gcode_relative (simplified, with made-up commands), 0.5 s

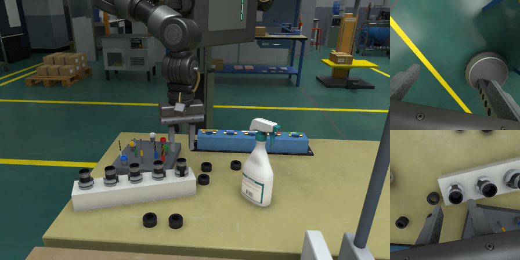R 508 -507 139, 0 0 -100, -41 -91 0, 40. L 376 509 441, 0 0 -100, 0 -100 0, 110. Base. Camera 1115 -931 503, -73 56 -39, 61 79 0

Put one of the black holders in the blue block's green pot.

T1 G91 G1 X1.3 Y-4.0 Z-7.2 A0.1 B0.2 C-3.9 S40.1
